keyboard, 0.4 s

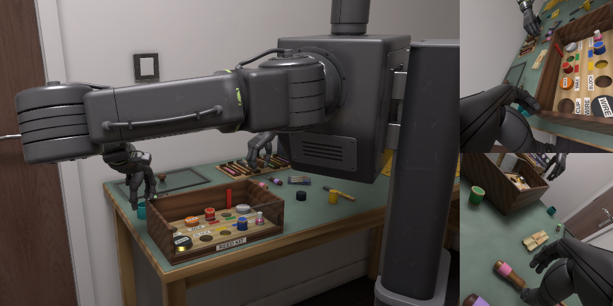R 96 435 1220, -1 100 2, -85 0 -52, 30, tips 13 18 105, 20 61 106, 5 61 106, -9 34 55, -18 33 50. L -205 385 847, -1 100 -4, -28 -4 -96, 53, tips 13 -6 104, 20 -72 105, 6 -72 105, -8 -33 56, -18 -33 49. Base. Camera 500, 0 31 95, 100 0 0

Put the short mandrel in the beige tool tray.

R> d3 s17 x1 L> x1
